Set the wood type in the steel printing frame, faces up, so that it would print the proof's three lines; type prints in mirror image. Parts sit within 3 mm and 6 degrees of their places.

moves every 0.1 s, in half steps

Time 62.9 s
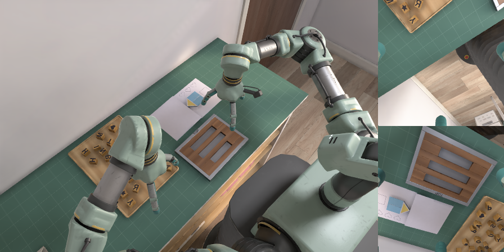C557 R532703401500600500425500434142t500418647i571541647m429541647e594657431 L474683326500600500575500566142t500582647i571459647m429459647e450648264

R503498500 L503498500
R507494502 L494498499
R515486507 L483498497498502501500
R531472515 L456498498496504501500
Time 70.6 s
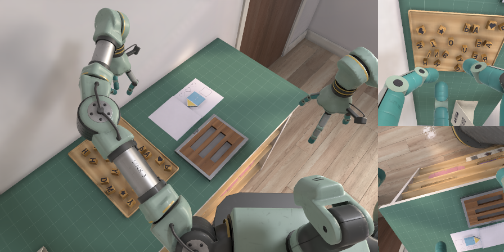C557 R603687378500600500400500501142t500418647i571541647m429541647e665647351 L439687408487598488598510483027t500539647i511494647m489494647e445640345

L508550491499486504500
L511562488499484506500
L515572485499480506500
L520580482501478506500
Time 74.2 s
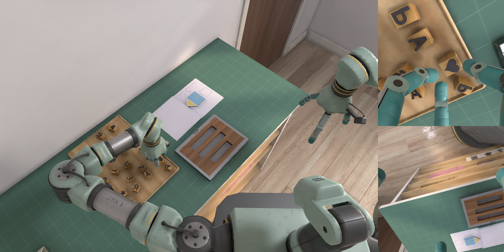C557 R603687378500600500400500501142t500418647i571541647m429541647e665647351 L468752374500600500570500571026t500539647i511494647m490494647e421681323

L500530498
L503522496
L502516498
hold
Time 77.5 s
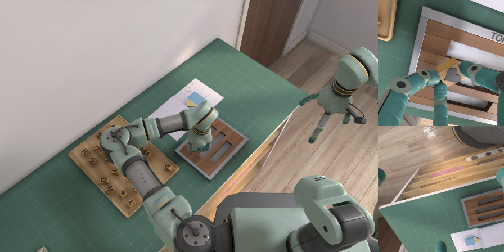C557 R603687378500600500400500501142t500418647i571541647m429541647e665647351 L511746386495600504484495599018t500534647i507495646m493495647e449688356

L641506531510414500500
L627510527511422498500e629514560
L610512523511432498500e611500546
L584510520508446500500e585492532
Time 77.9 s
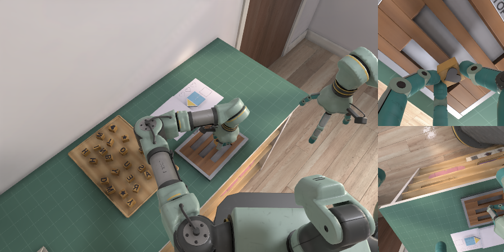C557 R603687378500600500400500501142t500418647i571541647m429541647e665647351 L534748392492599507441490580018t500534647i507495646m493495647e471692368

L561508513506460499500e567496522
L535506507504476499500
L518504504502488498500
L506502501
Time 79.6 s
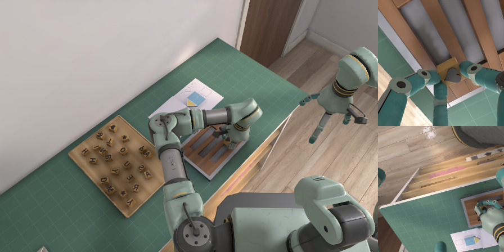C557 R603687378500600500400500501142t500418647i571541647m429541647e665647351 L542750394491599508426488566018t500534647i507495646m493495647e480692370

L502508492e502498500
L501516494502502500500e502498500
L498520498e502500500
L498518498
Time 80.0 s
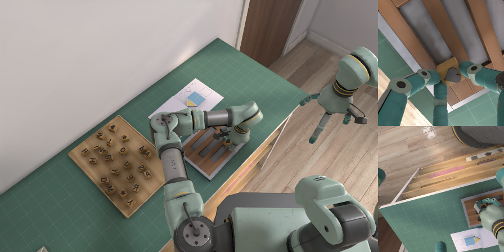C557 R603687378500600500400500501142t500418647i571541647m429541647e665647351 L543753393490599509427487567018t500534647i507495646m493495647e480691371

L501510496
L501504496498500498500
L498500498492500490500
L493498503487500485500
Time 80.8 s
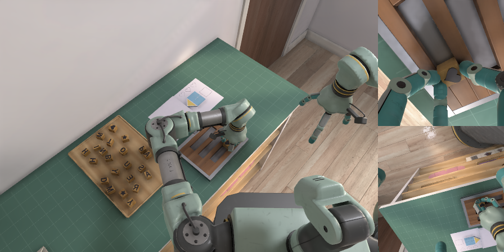C557 R603687378500600500400500501142t500418647i571541647m429541647e665647351 L542755393499600501426498568018t500534647i507495646m493495647e477695369

L504500501
L502500498
hold
L499498496
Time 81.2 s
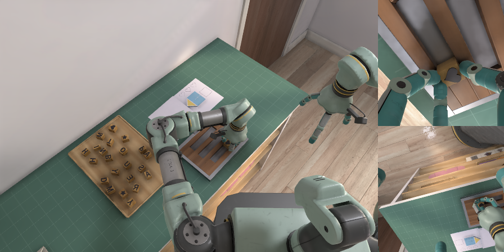C557 R603687378500600500400500501142t500418647i571541647m429541647e665647351 L543756394499600501426498568018t500534647i507495646m493495647e478695369

hold
hold
Lt500507500i502499500m498499500
Li503498500m497498500
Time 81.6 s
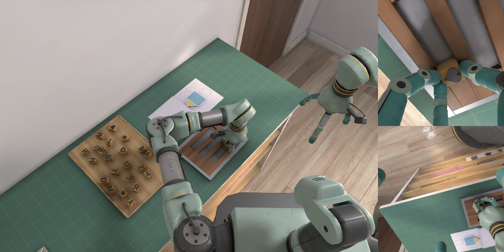C557 R603687378500600500400500501142t500418647i571541647m429541647e665647351 L543756394499600501426498568019t500535647i507495646m493495647e478695369

Lt500507500
Lt500505499i503498500m497498500
Lt500501500i501500500m499500500
Lt500498500
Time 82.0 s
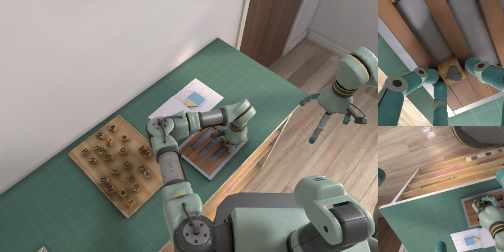C557 R603687378500600500400500501142t500418647i571541647m429541647e665647351 L543756394499600501426498568029t500543646i510493646m490493646e478695369

hold
hold
Lt500499500
Lt500499500
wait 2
L498488498
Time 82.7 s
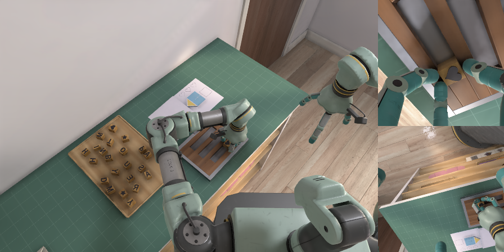C557 R603687378500600500400500501142t500418647i571541647m429541647e665647351 L543756394499600501426498568026t500540647i510494646m490494646e478695369

L498476498
L498462498
L496456497
L487456493500504498500
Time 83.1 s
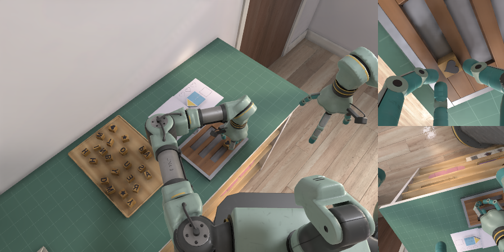C557 R603687378500600500400500501142t500418647i571541647m429541647e665647351 L543750394499600501426498568026t500540647i510494646m490494646e477692370

L472460486500512500500
L442470476500526500500
L414482464500538500500
L382492451500552500500
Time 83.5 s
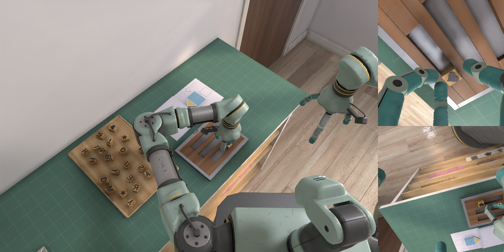C557 R604687378500600500400500501142t500418647i571541647m429541647e665647351 L533746389499600501438498579026t500540647i510494646m490494646e469688367

L359496442498560500500
L346496437498566500500
L342498434498568502500
L344496433500570502500
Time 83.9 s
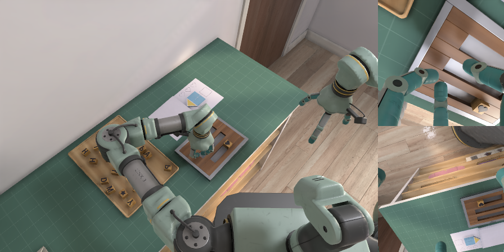C557 R603687378500600500400500501142t500418647i571541647m429541647e665647351 L507745379500600501473499596026t500540647i510494646m490494646e445684353

L344498433500570502500
L344498433500570502500
L344498435500570502500
L344496435498570502500
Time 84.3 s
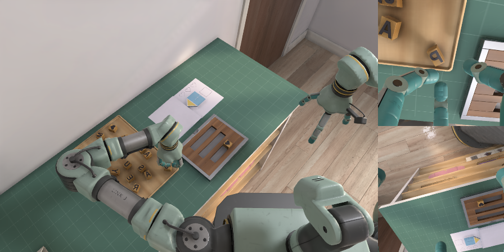C557 R603687378500600500400500501142t500418647i571541647m429541647e665647351 L479746367500600501514499599026t500540647i510494646m490494646e424679330

L344496435498570502500
L346498435498570500500
L346502435500570500500
L348504436500568502500
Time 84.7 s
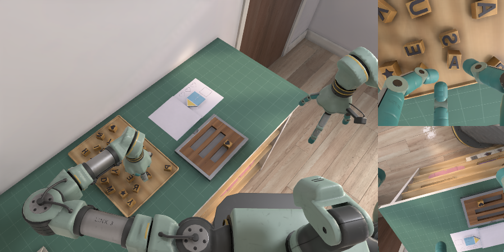C557 R603687378500600500400500501142t500418647i571541647m429541647e665647351 L452746356501600501553499585026t500540647i510494646m490494646e413677302

L354506437500566502500
L369508444500560502500
L385510452500554502500
L412510463500542502500
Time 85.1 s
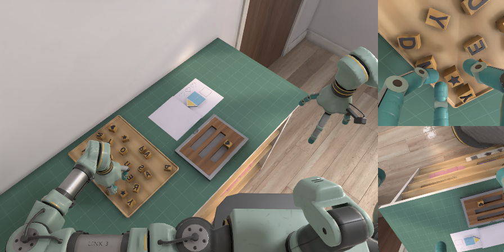C557 R603687378500600500400500501142t500418647i571541647m429541647e665647351 L430748347500600500579499562026t500540647i510494646m490494646e412676281

L436510472500530502500
L463506482500518502500
L480504490500510502500
hold
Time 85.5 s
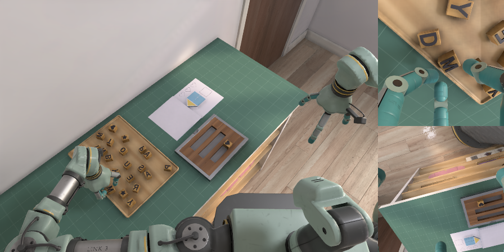C557 R603687378500600500400500501142t500418647i571541647m429541647e665647351 L423749344500600500585500552026t500540647i510494646m490494646e412675276

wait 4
L504496499
L506496499
hold
hold
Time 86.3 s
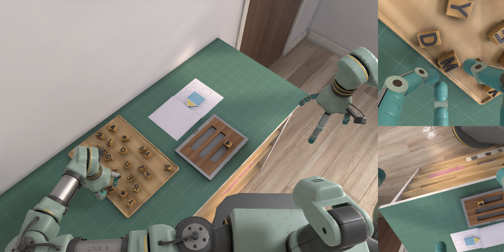C557 R603687378500600500400500501142t500418647i571541647m429541647e665647351 L423749344500600500585500552026t500540647i510494646m490494646e412675276

hold
L498508498500502500500
L496520497500504500500
L496528497
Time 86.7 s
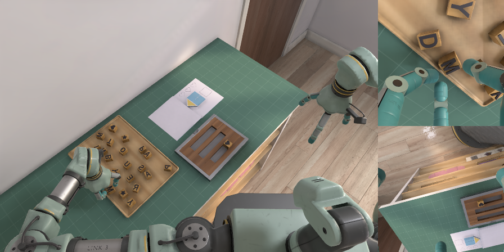C557 R603687378500600500400500501142t500418647i571541647m429541647e665647351 L423752344500600500586500551026t500540647i510494646m490494646e412675276

L498528498500504500500
L502522498
L502516498
L502508498
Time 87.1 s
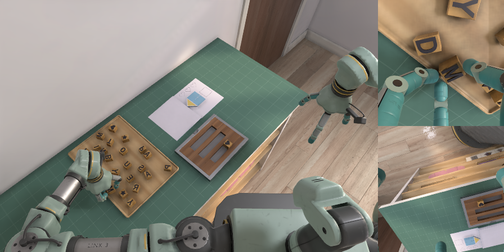C557 R603687378500600500400500501142t500418647i571541647m429541647e665647351 L423756344500600500587500550026t500540647i510494646m490494646e412675278

hold
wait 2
Lt500494500i497502500m503502500
hold
Li497502500
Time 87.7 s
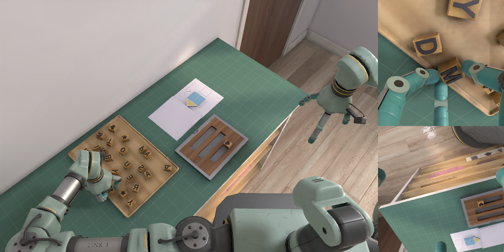C557 R603687378500600500400500501142t500418647i571541647m429541647e665647351 L422756344500600500587500550022t500536647i509494647m491495647e412676278

Lt500496500i497502500m503502500
Lt500494499i498503500m503503500
Lt500492499i498504500
Lt500491497i498505498m503505498
Li497506497
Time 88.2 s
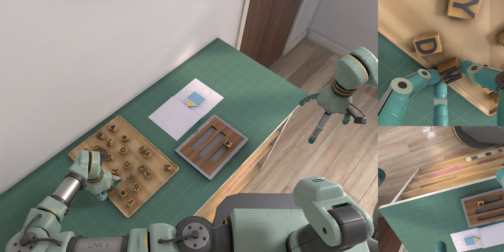C557 R603687378500600500400500501142t500418647i571541647m429541647e665647351 L423756344500600500587500550020t500535647i508495648m493495648e412675278

Lm502505497
hold
hold
hold
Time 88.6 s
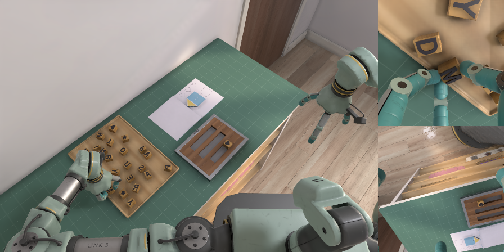C557 R603687378500600500400500501142t500418647i571541647m429541647e665647351 L422756344500600500587500550019t500535647i507495647m492495647e412676278

L502486498
L502474498
L502460498e500502492
L504454499500498500500e500502492
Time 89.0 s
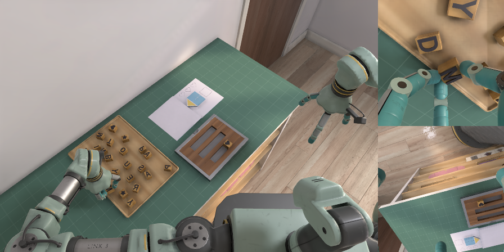C557 R603687378500600500400500501142t500418647i571541647m429541647e665647351 L422753344500600500587500550019t500535647i507495647m492495647e412675277

L514452503502494500500e500502498
L529456508500488500500e500500510
L558468518502476500500
L586482528502462500500
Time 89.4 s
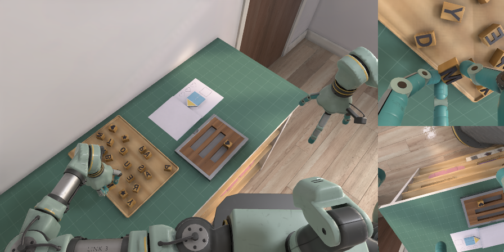C557 R603687378500600500400500501142t500418647i571541647m429541647e665647351 L426746346500600501583500556019t500535647i507495647m492495647e412676277

L616490541502448502500
L637494549504438503500
L650496554504432503500e511504633
L654498553504430501500e522502648
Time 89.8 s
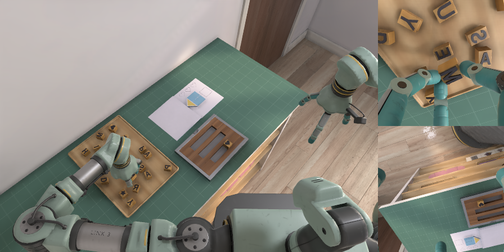C557 R603687378500600500400500501142t500418647i571541647m429541647e665647351 L448745354498600502560500580019t500535647i507495647m492495647e412677294

L654498553504430499500e538502659
L654498553506430499500
L653496552506428501500
L654496553506428501500
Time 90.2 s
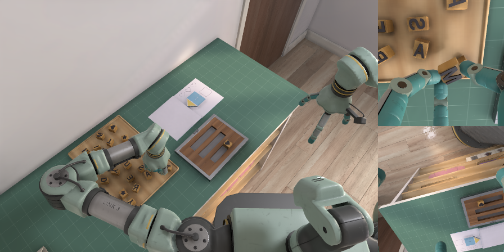C557 R603687378500600500400500501142t500418647i571541647m429541647e665647351 L474746364496600503523498597019t500535647i507495647m492495647e420678321

L654496555506428499500
L654498555509428498500
L654498555509430498500
L654500553509430498500
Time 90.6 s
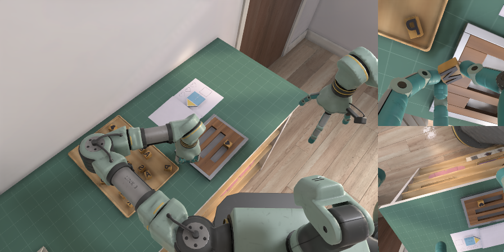C557 R603687378500600500400500501142t500418647i571541647m429541647e665647351 L500745374494600505480493598019t500535647i507495647m492495647e438683347

L651504550509432498500
L645508549509432498500
L629510545509440498500
L612510540507448497500
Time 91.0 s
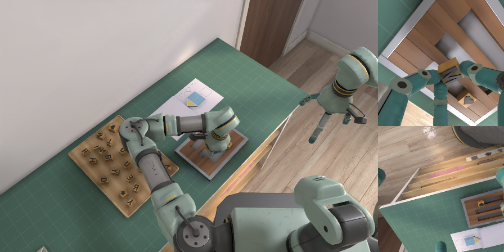C557 R603687378500600500400500501142t500418647i571541647m429541647e665647351 L526747383492599507444490582019t500535647i507495647m492495647e462688364

L586510530506460499500
L563510519504470499500
L537508510504482499500
L520504504502490498500
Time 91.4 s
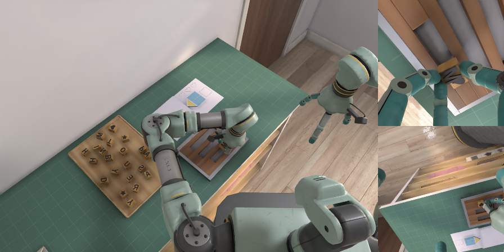C557 R603687378500600500400500501142t500418647i571541647m429541647e665647351 L538749388491599508428488569019t500535647i507495647m492495647e475691369

hold
hold
L498498500
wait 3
L498498498
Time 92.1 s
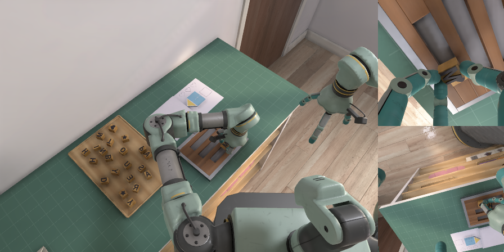C557 R603687378500600500400500501142t500418647i571541647m429541647e665647351 L539750388491599508427488567019t500535647i507495647m492495647e476692369

L496498497
hold
L496498497
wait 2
L498508500496500499500
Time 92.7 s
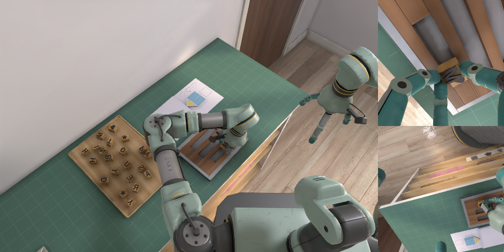C557 R603687378500600500400500501142t500418647i571541647m429541647e665647351 L539750388491599508427488567019t500535647i507495647m492495647e475692369

L498518502494502501500
L498524502
L498522498
L501512496
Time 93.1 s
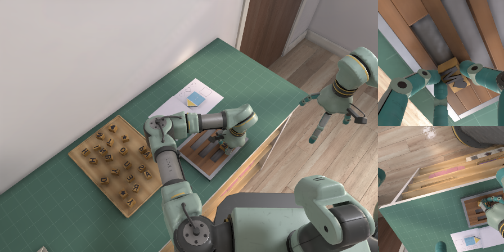C557 R603687378500600500400500501142t500418647i571541647m429541647e665647351 L539753389491599506428490568019t500535647i507495647m492495647e476694369

L501504494498500498500
L498498500492500490500
L496498501485500483500
L493502505485500483500
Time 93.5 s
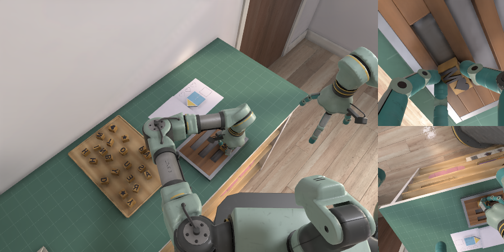C557 R603687378500600500400500501142t500418647i571541647m429541647e665647351 L539754389495600502427495569019t500535647i507495647m492495647e474696368

L497506504
L500506502497500495500
L504504501
hold
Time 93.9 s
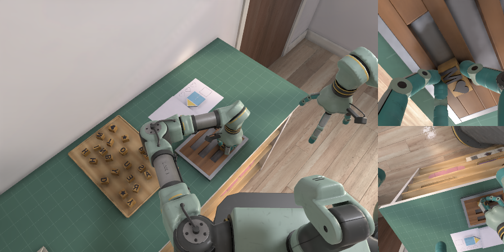C557 R603687378500600500400500501142t500418647i571541647m429541647e665647351 L539755389500600497427502569019t500535647i507495647m492495647e473698367

L502498498
hold
L499498496
hold
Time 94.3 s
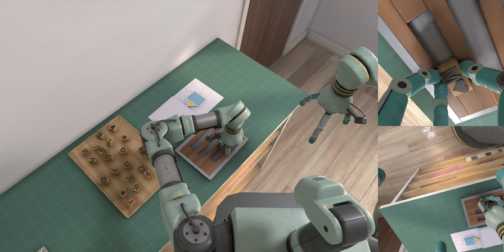C557 R603687378500600500400500501142t500418647i571541647m429541647e665647351 L539756389500600498427502569019t500535647i507495647m492495647e473698367

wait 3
L501498496
hold
hold
Lt500506500i503498500m497498500
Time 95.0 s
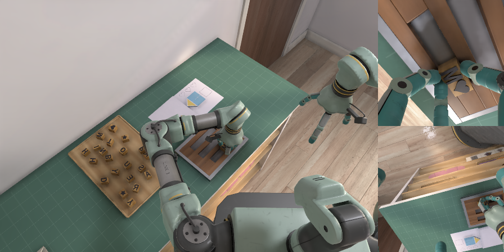C557 R603687378500600500400500501142t500418647i571541647m429541647e665647351 L539756389500600498427502568019t500535647i507496647m492496647e473698367

Lt500508500
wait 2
Lt500499500
Lt500497500
Lm501500500
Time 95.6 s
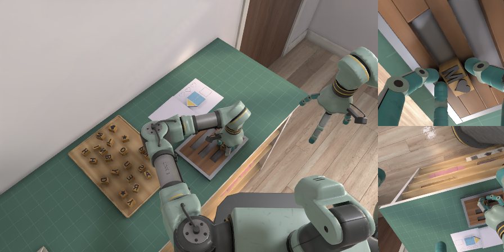C557 R603687378500600500400500501142t500418647i571541647m429541647e665647351 L539756389500600498427502569028t500541647i510494647m489494647e473698367

Lt500498500
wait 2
L498488498
L498476498
L498464498i500501500
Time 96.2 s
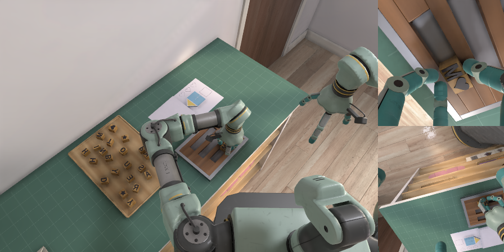C557 R603687378500600500400500501142t500418647i571541647m429541647e665647351 L539754389500600498427502569026t500540647i510494647m490494647e473697367

L496458497
L487456495500506500500
L469460491500514500500
L436470485500526500500
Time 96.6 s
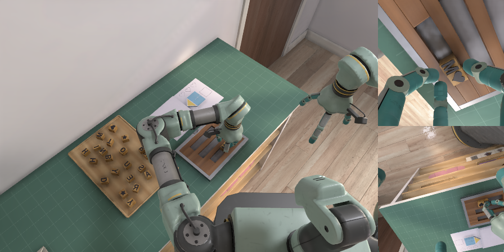C557 R603687378500600500400500501142t500418647i571541647m429541647e665647351 L537747389500600498430502572026t500540647i510494647m490494647e471693367

L404482480498538500500
L369492473498552500500
L345496468500564498500
L330498464500570498500
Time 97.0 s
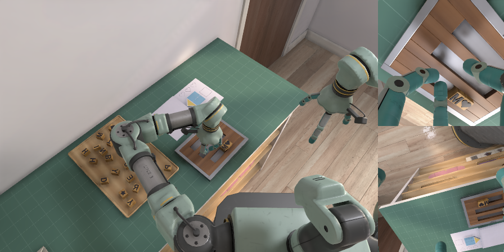C557 R603687378500600500400500501142t500418647i571541647m429541647e665647351 L514746384500600498456502590026t500540647i510495647m490494647e453688359

L326498464500572498500
L326498464500572500500
L328496464500572500500
L328498464502572500500
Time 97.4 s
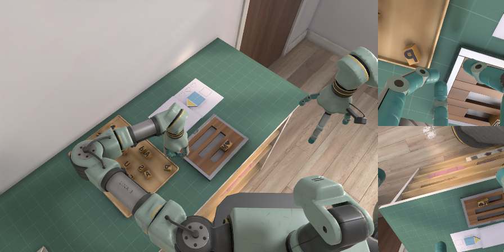C557 R603687378500600500400500501142t500418647i571541647m429541647e665647351 L484746378500600498498502600026t500540647i510495647m490494647e431682339

L328500464502572500500
L330504462502572500500
L338506466502570500500
L354510467502562500500
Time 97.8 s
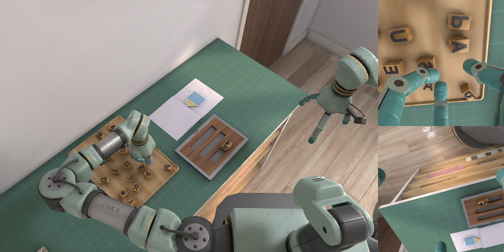C557 R603687378500600500400500501142t500418647i571541647m429541647e665647351 L455747372500600499539501592026t500540647i510495647m490494647e418678316

L373512471502554500500
L402510480502542500500
L430508485500532500500
L457506489500520502500
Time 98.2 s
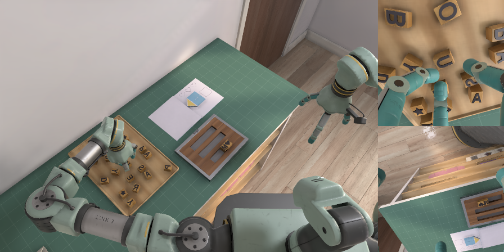C557 R603687378500600500400500501142t500418647i571541647m429541647e665647351 L438749369501600500560500580026t500540647i510495647m490494647e414677304

L477504493
hold
L498498498500502500500
hold
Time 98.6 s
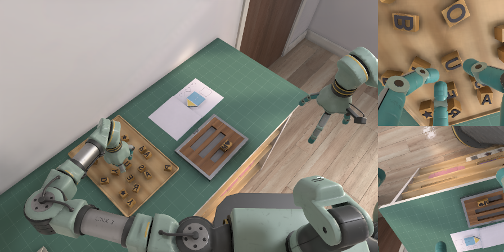C557 R603687378500600500400500501142t500418647i571541647m429541647e665647351 L436750368500600500562500578026t500540647i510495647m490494647e414677302

hold
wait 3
L504496499
L506496499
hold
